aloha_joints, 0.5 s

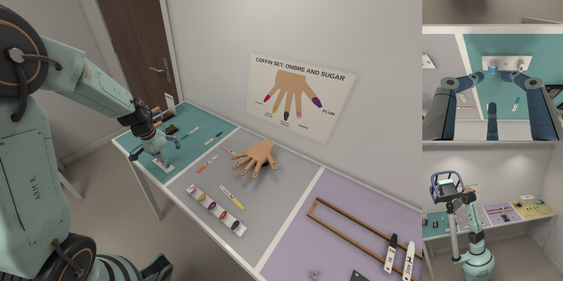R joints -33 5 127 -28 29 -6, 341 194 909, 24 0 -97, 47 88 12, 60, tips 0 -27 147, 23 13 146, -53 30 146. Torso joints 202. Base. Camera 116 -322 1449, 51 55 -66, 70 -71 -6
[-0.583, 0.093, 2.224, -0.481, 0.514, -0.099, 0.42, 0.000, -0.027, 0.147, 0.023, 0.013, 0.146, -0.053, 0.030, 0.146, 0.202, 0.000, 0.000, 0.000]

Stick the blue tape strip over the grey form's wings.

[-0.580, 0.154, 2.248, -0.561, 0.439, -0.011, 0.42, 0.000, -0.027, 0.147, 0.022, 0.013, 0.146, -0.053, 0.030, 0.146, 0.202, 0.000, 0.000, 0.000]
